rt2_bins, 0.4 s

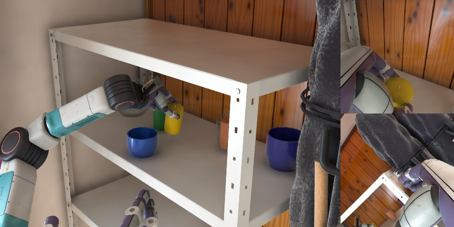R 337 -71 236, -22 98 5, 96 20 22, 93, tips 15 -10 122, 21 103 119, 4 105 123, -13 105 119, -28 101 98. L 379 626 115, 66 28 -69, 13 -96 -27, 21, tips 15 -19 121, 15 -78 123, 7 -32 70, -8 -28 65, -16 -31 57. Camera 454 -473 516, -8 93 -35, 100 8 0

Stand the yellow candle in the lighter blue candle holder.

0 128 128 128 128 128 128 0 128 128 128 128 128 128 128 128 128 128 128 128 128 128 128 70 104 159 149 145 128 238 128 128 128 128 128 128 128 128 128 128 128 128 128 128 128
